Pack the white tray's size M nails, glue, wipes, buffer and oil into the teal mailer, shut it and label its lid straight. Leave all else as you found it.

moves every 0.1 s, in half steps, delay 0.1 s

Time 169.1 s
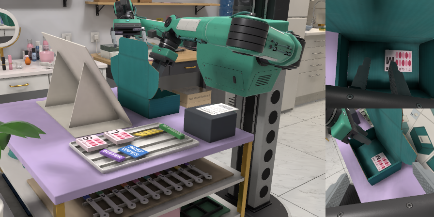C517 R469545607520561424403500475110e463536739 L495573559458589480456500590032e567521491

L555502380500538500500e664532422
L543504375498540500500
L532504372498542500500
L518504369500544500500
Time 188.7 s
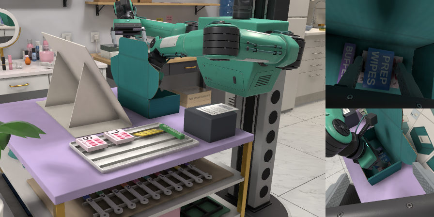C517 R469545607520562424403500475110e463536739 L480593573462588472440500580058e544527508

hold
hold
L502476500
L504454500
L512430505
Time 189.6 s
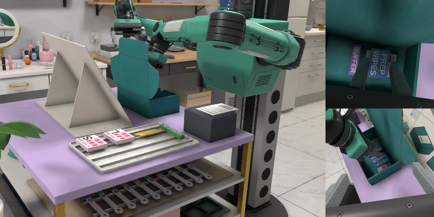C517 R469545607520561424403500475110e463536739 L483575573461588473443500582032e550516506

L551482434500532498500
L563482414498542498500
L571474405498552496500
L572464401498560494500e664518420
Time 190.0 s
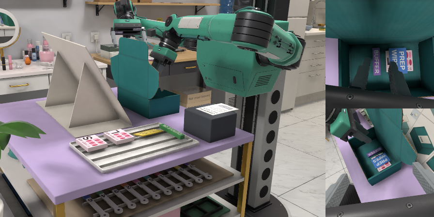C517 R469545607520561424403500475110e463536739 L494571558457589483466501594032e574518488

L568462401498564494500
L554468400498568494500
L540482399496570494500
L526502394496570494500
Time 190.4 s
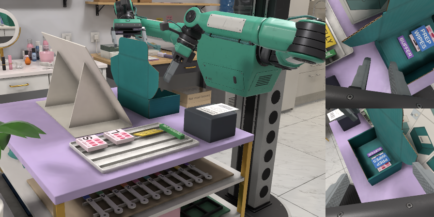C517 R470544607520561424403500475110e463536739 L507564538457590504513502599032e605525478

L518522389498572494500
L514536387498570494500
L512544391498566496500
L509542404498558496500e504524498
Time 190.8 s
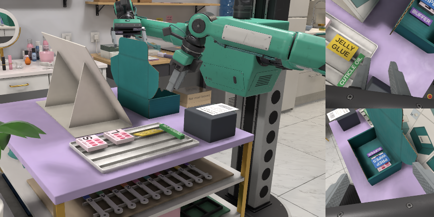C517 R469545607520562424403500475110e463536739 L510569514467592523559501581032e617535476

L508538420498548498500
L504528442496534498500
L505520462498522498500
L503508482498512500500
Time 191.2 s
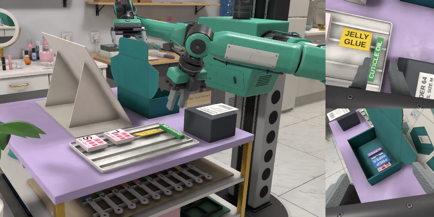C517 R469545607520562424403500475110e463536739 L511577498478592531582500557032e616538476

hold
hold
hold
hold
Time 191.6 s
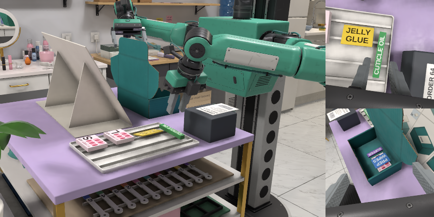C517 R469545607520562424403500475110e463536739 L512577497478593531583501556032e616538476

hold
L500498502
hold
L500498502
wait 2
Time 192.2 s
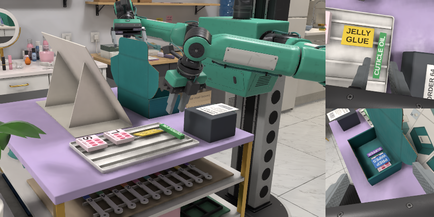C517 R469545607520562424403500475110e463536739 L511577498478593531583501556032e615538476

hold
L495520512500500498500
L490544521
L488556523
L493554518
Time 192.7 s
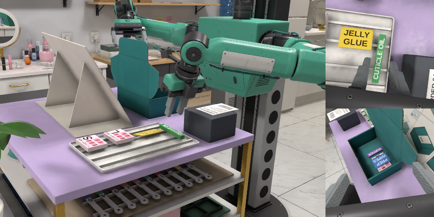C517 R469545607520562424403500475110e463536739 L510583500479593531583500556032e613541476

L497548512
L502540506
L502522502
L502508500
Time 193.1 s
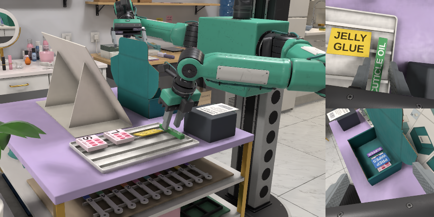C517 R469545607520562424403500475110e463536739 L509593502479593531583500556032e613544476

hold
L502498500500500500468
hold
hold
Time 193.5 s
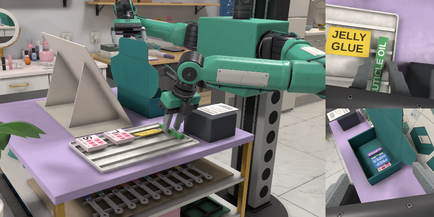C517 R469545607520562424403500475110e463536739 L509593502479593531583500556015e613544476

hold
L502494500
L502476500e494486500
L502456502e492478501
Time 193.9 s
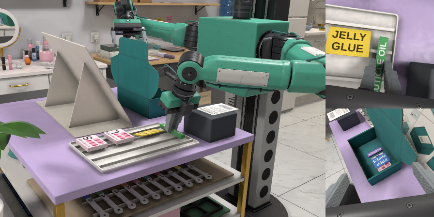C517 R469545607520562424403500475110e463536739 L509592502479593531583500556015e613543476

L502448502
L502454502
L500470500
hold
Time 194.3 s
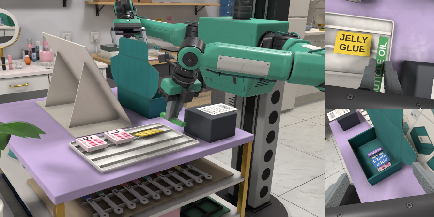C517 R469544607520562424403500475110e463536739 L509583502479593531583500556015e612539476

hold
hold
L506478506500498500500
L509458515500492500500
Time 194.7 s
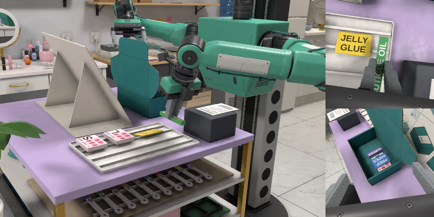C517 R469545607520562424403500475110e463536739 L509580503479593531582500557015e612539476

L519450538500480500500
L527454562500466500500
L530460588500448500500
L524466608500436502500e508466503
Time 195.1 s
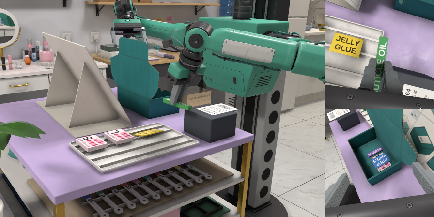C517 R470544607520562424403500475110e463536739 L513572514473593525567500575015e617535476

L511480615500428502500
L496492612502424500500
L478506603504422500500
L467514594502422502500
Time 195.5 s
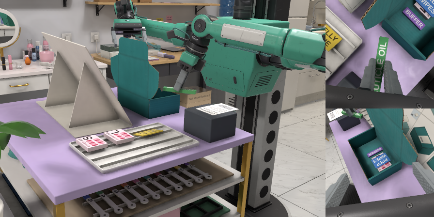C517 R469545607520562424403500475110e463536739 L513570537464593507519500598015e606527478

L458516583502422502500e363456536
L450514573502422502500
L450508558502426502500
L453504545502432500500
